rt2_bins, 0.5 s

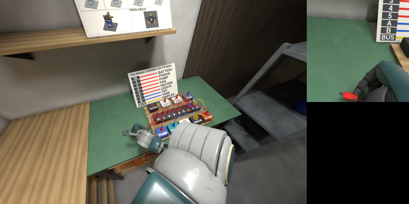R 387 -213 851, 38 32 -87, 60 -80 -4, 0, tips 17 36 123, 16 59 125, 7 45 63, -10 43 56, -22 42 51. Base. Head -54 49. Camera 97 -66 1521, 39 -53 -76, -80 -59 0

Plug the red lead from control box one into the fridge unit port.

0 152 166 129 146 93 165 255 128 127 129 128 128 128 128 128 128 128 128 128 128 128 128 128 128 128 128 128
